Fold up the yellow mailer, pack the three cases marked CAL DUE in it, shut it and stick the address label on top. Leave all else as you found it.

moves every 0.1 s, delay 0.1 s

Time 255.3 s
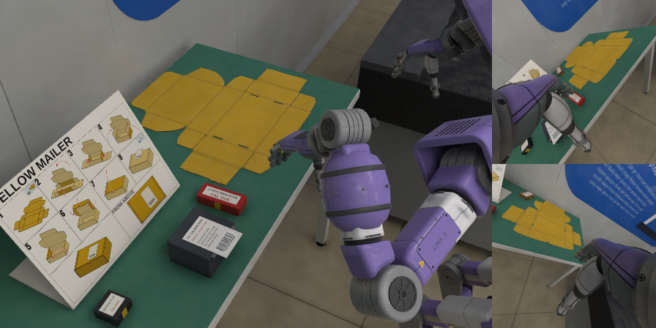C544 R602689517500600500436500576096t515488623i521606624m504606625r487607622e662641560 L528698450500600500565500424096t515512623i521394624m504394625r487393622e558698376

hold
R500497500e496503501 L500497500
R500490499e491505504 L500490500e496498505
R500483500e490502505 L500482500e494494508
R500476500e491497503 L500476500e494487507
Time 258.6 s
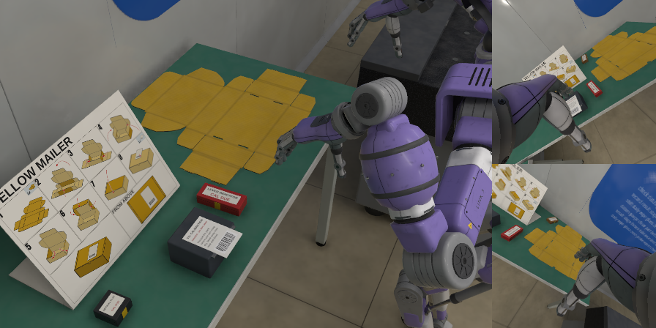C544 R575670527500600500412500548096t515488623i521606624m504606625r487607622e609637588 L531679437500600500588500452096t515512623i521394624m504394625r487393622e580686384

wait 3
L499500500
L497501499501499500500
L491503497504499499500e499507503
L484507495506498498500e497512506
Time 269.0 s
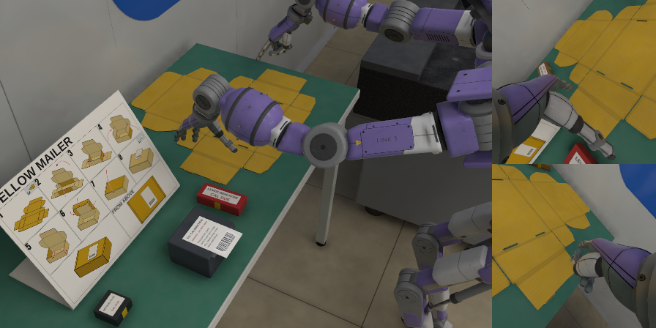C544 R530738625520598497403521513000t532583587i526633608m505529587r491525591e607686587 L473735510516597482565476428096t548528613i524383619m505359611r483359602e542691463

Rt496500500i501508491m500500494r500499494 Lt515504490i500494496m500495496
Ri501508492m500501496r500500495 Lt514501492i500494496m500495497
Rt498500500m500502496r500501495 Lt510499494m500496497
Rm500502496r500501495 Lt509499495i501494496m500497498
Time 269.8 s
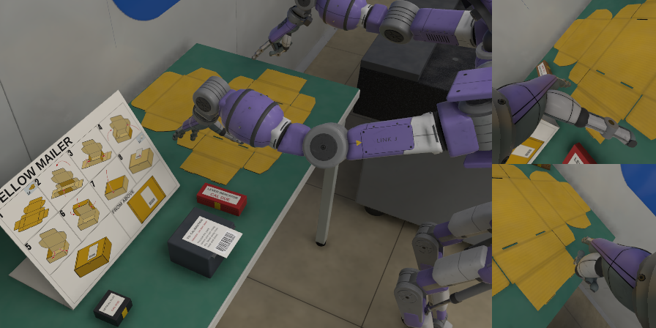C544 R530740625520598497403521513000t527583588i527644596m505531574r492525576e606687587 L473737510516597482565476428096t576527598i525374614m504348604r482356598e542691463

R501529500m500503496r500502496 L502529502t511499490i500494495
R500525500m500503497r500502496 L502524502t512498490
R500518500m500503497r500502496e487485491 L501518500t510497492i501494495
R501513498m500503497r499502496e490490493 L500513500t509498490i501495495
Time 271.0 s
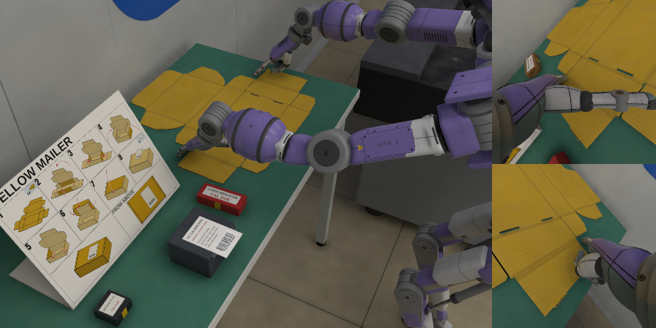C544 R531755624521598497403521513000t527583588i527644597m505540564r491534562e601684582 L473754511514598484565479427096t610514564i527359600m505346601r482356598e545697465

Ri501503496r499503497 Lt506496486i501496494m499503504
Ri501502497 Lt505496486i500496494m499505505
Ri500499501e502504501 Lt504496488m499506507
R499501500 Lt504496485i500496494m499507508
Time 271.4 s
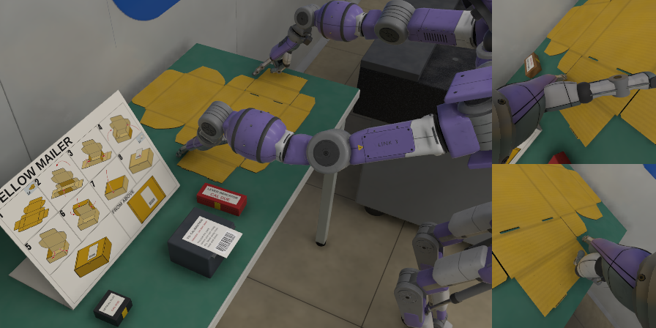C544 R531755624521598497403521513000t527583588i528646594m505540564r490538558e601684582 L473754511514598484565479427096t618506549i527357597m504346601r482356598e545697465

Ri499498503 Lt503495487i500496494m499506507
Ri499497504 Lt502496487i500497495m500506507
Ri498496505 Li500498497m500506507
R500503499500501500500i498495505e507511503 L504505499497501497500t500500496
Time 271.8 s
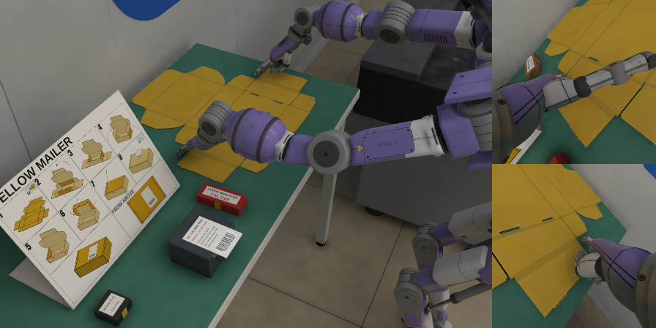C544 R531755624521598497403521513000t527583588i527644596m505540564r490538558e602685583 L473753511514598484565479427096t622500533i527355596m504346602r482356598e545697465

R503507496500502500500i498495505e519528507 L507506500496502495500
R510509492499502500500i498497503 L513507499496502495500m501504504
R517508489499502499500i500496504 L519507494m505501501
R522506486i503495505 L524506488496501496500m510501500
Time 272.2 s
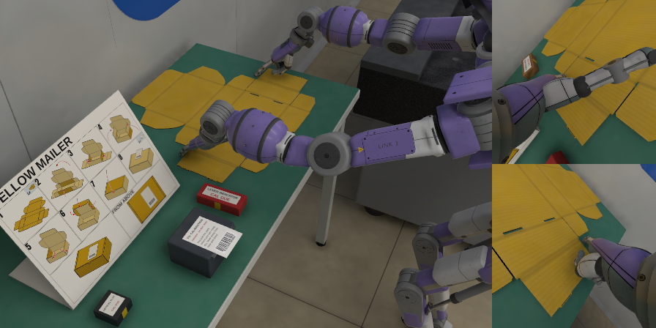C544 R533756622518598497403519516000t527583588i524645595m505540564r490538558e609695585 L476754511515597483564477427096t622499531i527356596m500343598r482355598e546698464

R525505485i506492508 L526505485i501496494m512504504
R525505486499499497500i508491510 L526504485i501496494m510508508
R525505486i508492508 L526504485498500496500i501496494m504512513r501502502
R525505486499499497500i505494508 L527503484i501496494m497511513r500502502
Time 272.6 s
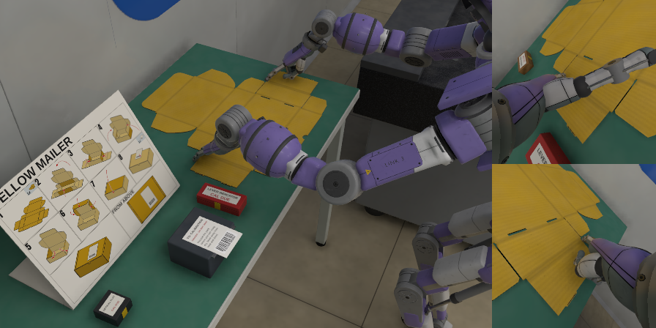C544 R542756616518598497403518516000t527583588i529645595m505540564r490538558e624708589 L486754505515597482564476427096t622499531i527354594m512343596r482355597e550708453

R525505486i501493508 L526503484i500497495m489509511r500500501
R525505486i495493509 L526504484497500497500i500500499m487508510r500499499
R525505486i490491510 L526504484i499501502m488509509
R525505486i488493508 L526503484497499497500m491510510r500499498
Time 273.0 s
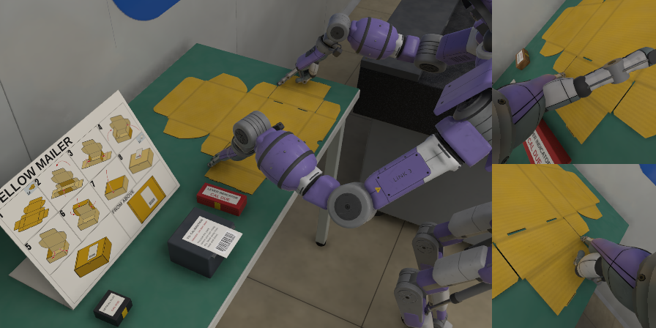C544 R552757610518598497403518516000t527583588i529645595m505540564r490538558e637714590 L497753500515597482564476427096t622499531i527354593m500344598r483355598e556715442

R526505486499499496500i490497503 L526503483i500500499m499511512r499495494
R525505487i496499501 L525503484i500502502m510509511r499495494
R524504487499499497500i506501499 L525503485i500503504m513509511r499496494
R524504487i512501499 L525504485i500502503m513511511r500498496
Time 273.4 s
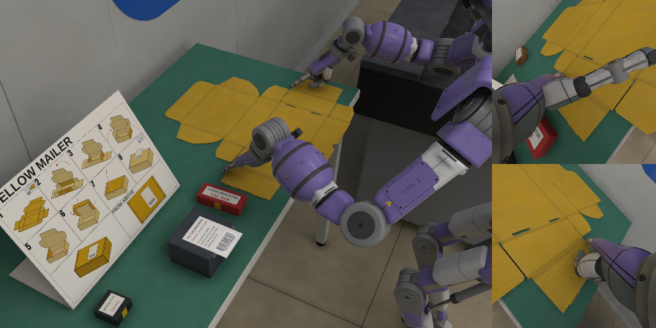C544 R562757604518598497403518515000t527583588i518647592m505540564r490538558e648718591 L507753493515597482564476427096t622499531i527355594m498346601r482352594e562718432

R525503485i512502498 L527504484m512510510r500502502e511500479
R524502486i512501498 L527503484m512509509r501503504e510499479
R523502486500499498500i511498501 L526503484497499496500m508510509
R521502487i507495506 L524504486m501507507
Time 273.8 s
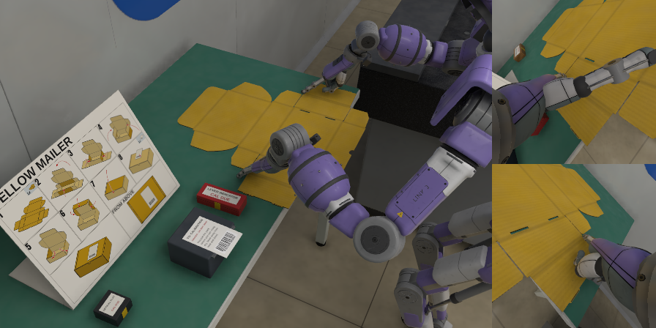C544 R573758598519598497403519514000t527583588i532650587m505540564r490538558e658719591 L518753487516597482565476428096t622499531i527356597m512347602r482354596e567719422

R518501490i499492512 L521504488m492504505r500501501
R512501493i489491513 L515504491m487504504
Ri487491512 L507503495m487504504
R502503500i487490512 Lm487505504
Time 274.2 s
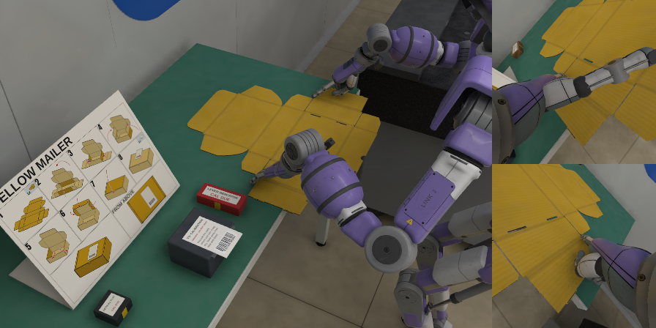C544 R579757594518598497403519514000t527583588i531648592m505540564r490538558e666719591 L525753483517597482565475428096t622499531i527356597m504345600r483355597e572719415

Ri488489512 L500503498498500498500m490507506
Ri489489511 Lm495508507
Ri493489511 Lm504508509
R500503503500500497500i500490510 L501500499499499499500m512507509
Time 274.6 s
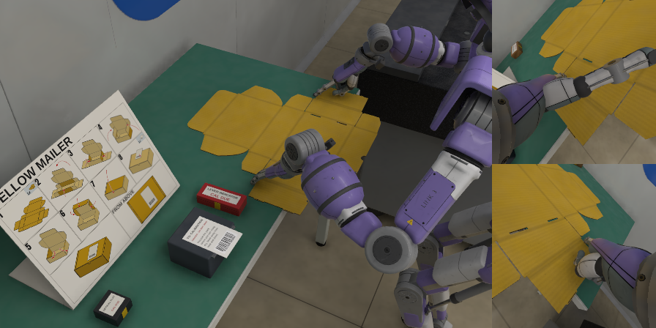C544 R579757594517598498402517513000t527583588i521645595m505540564r490538558e667719591 L525753483517597482564475428096t622499531i527356597m496347601r483355597e572719415

R499501506500499498500i506490510 L502496501501500501500m513505507
R497497509500498501500i510490509 L504491504505501504500m513504505
R494491512500497504500i510492507 L506485508509502507500m511500500
R490488515500495506500i510497502 L511487514512502510500m500497496
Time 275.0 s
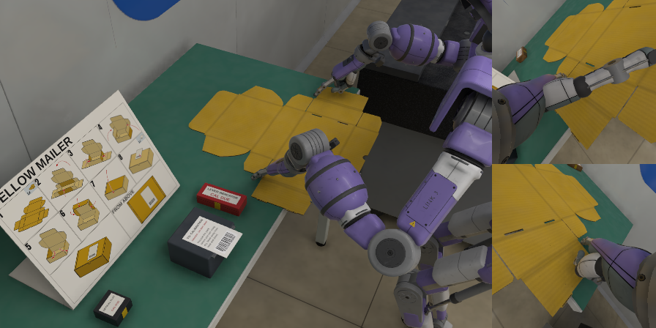C544 R578755597514599498402515510000t527583588i528637603m505540564r490538558e667718592 L526750485512598487565483426096t622499531i527356597m511351607r483355597e573719413

R486489517500492508500i502505496 L518497520513501511500m493495495
R484495517500490509500i496507494 L523506525514501511500m491495494
R483500518499490509500i493506494 L525510528515501512500m495495494
R482504518498490509500 L525512530515501512500m498496495
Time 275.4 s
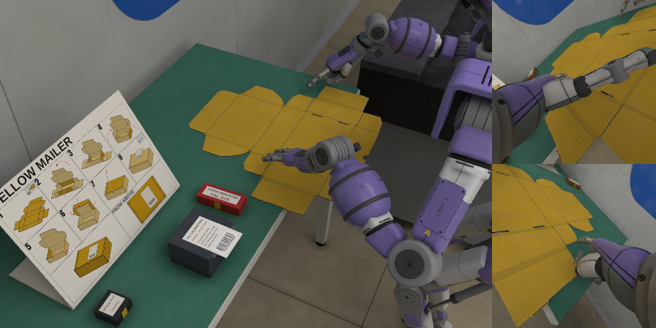C544 R571752604502600499400502497000t527583588i531641600m505540564r490538558e666716594 L533749495494600508564510424096t622499531i527356597m506348604r483355597e584724410

R482505517499489509500i497502498 L524512530514501512500m499496494
R481506516499489509500 L524512531515500512500m499497496
R481507516498490509500 L523511532515500511500
R481507516499490508500 L523511533514501511500m500497497
